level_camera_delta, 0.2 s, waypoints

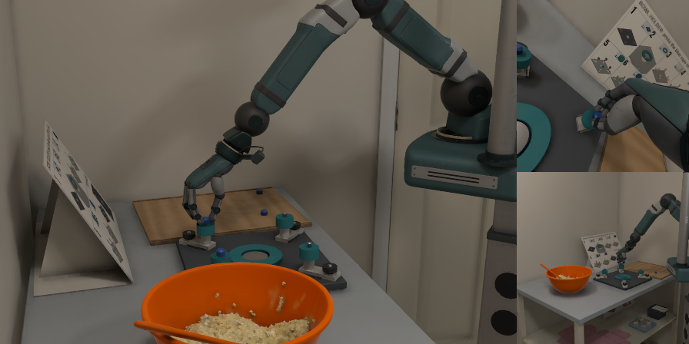R -117 516 1401, 2 100 0, -97 2 -24, 10, tips 15 33 124, 24 58 125, 7 58 126. Base. Camera 606, 0 28 96, 100 0 0

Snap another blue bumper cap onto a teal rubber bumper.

R500494500500500500490t501512496i499494498m500494497 B500500500
